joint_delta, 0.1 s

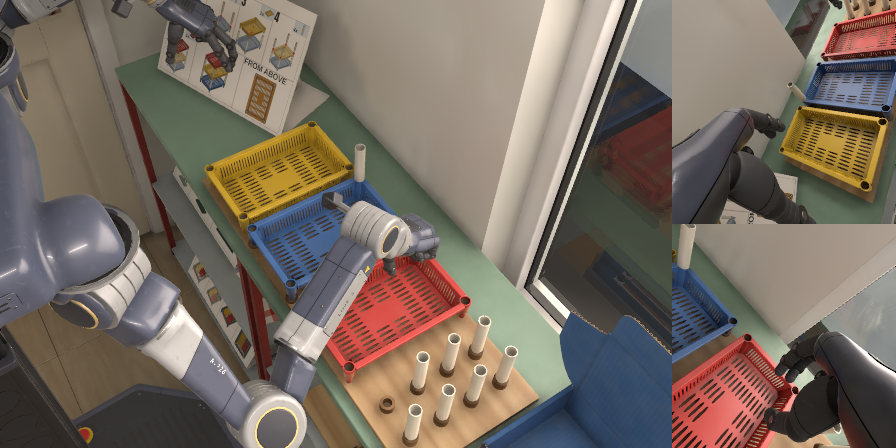R joints 55 46 -64 94 40 -74 6, 551 -243 196, 0 0 -100, 97 23 1, 38, tips 15 20 124, 23 73 126, 6 73 126, -10 40 66, -21 39 59. L joints 75 77 -70 103 93 -77 -19, 458 280 328, 0 0 -100, -73 69 0, 96, tips 15 12 123, 24 -105 124, 6 -106 125, -10 -40 66, -21 -39 60. Torso joints 674. Base. Camera 37 -785 1215, 36 51 -78, 82 -57 0

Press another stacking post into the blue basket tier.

R592490497514547493419499t500500500i500499500m500500500r500500500l501500500 L500501500500500500500500t500500500i500500500m500500500r500500500l500500500 B500500500
